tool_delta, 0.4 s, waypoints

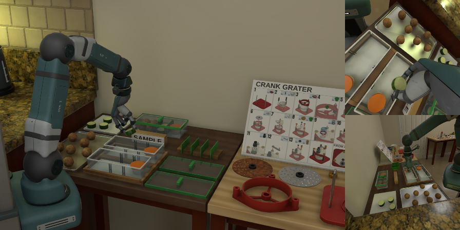R -164 679 1543, 54 80 -26, -69 60 41, 19, tips 15 29 124, 15 80 125, 6 45 65. Base. Camera 797, 0 38 93, 100 1 0

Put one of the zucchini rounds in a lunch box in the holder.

R525494528500496485485t500504499i500495500m500500500
